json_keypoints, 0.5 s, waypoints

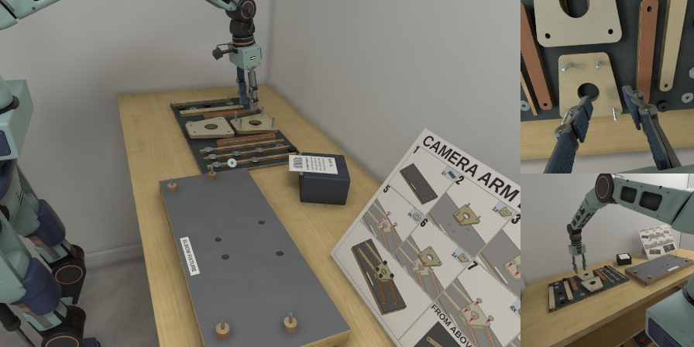R 697 186 89, 13 3 -99, -20 98 0, 51. Base. Camera 302 -897 541, 33 78 -53, 93 -36 5
{"arm": {"points": [681.8, 182.0, 207.6, 704.5, 150.7, 88.5, 690.1, 220.4, 88.7]}, "base": [0.0, 0.0, 0.000]}

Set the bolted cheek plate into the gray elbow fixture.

{"arm": {"points": [684.8, 182.0, 156.8, 707.6, 150.7, 37.7, 693.2, 220.4, 38.0]}, "base": [-0.1, 0.1, 0.000]}
